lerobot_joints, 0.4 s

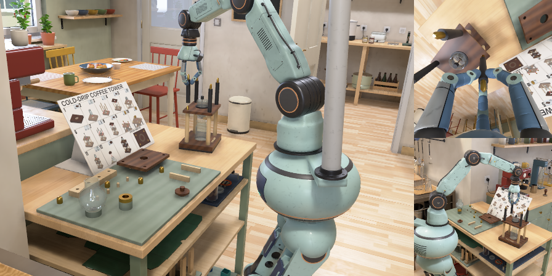R joints 50 31 78 4 68 -55, 370 -430 299, 0 0 -100, 100 7 0, 11, tips 0 -13 145, 12 7 146, -12 7 146. Torso joints 309. Base. Camera 262 1290 657, 1 -94 -33, -100 -3 4
{"j1.pos": 49.7, "j2.pos": 30.8, "j3.pos": 77.9, "j4.pos": 4.2, "j5.pos": 68.2, "j6.pos": -55.1, "grip.pos": 8, "thumb_x.pos": 0.0, "thumb_y.pos": -13.0, "thumb_z.pos": 145.4, "index_x.pos": 11.9, "index_y.pos": 6.7, "index_z.pos": 146.1, "middle_x.pos": -12.3, "middle_y.pos": 7.1, "middle_z.pos": 146.2, "t1.pos": 309.4, "forward.pos": 0.0, "left.pos": 0.0, "turn_left.pos": 0.0}

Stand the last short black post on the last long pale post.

{"j1.pos": 49.7, "j2.pos": 30.9, "j3.pos": 78.2, "j4.pos": 4.2, "j5.pos": 67.8, "j6.pos": -55.1, "grip.pos": 9, "thumb_x.pos": 0.0, "thumb_y.pos": 7.3, "thumb_z.pos": 133.4, "index_x.pos": -15.0, "index_y.pos": -8.2, "index_z.pos": 125.8, "middle_x.pos": 15.2, "middle_y.pos": -8.4, "middle_z.pos": 125.8, "t1.pos": 309.5, "forward.pos": 0.0, "left.pos": 0.0, "turn_left.pos": 0.0}
